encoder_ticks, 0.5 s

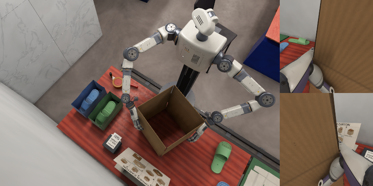R joints 89 24 -128 62 14 35 136, 638 -28 265, -37 68 -63, 88 48 0, 96, tips 16 -36 106, 21 130 107, 4 130 108, -13 131 104, -30 123 86. L joints 30 80 -62 118 8 -17 129, 506 275 266, 29 -71 -64, -93 -38 0, 96, tips 15 37 105, 21 -130 107, 4 -130 108, -12 -131 104, -31 -125 83. Torso joints 852. Base. Camera 987 199 1718, -31 -25 -92, -61 80 -1
3057,2317,586,2753,2208,2450,3597,96,16,-36,106,21,130,107,4,130,108,-13,131,104,-30,123,86,2384,2962,1346,3391,2136,1858,3520,96,15,37,105,21,-130,107,4,-130,108,-12,-131,104,-31,-125,83,852,0,0,2048

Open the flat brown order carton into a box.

3046,2225,587,2689,2188,2508,3609,96,15,-36,105,21,130,107,4,130,108,-13,131,104,-31,125,83,2267,2967,1411,3504,1962,1671,3709,96,15,37,106,21,-130,107,4,-129,109,-12,-131,104,-31,-125,83,852,0,0,2048
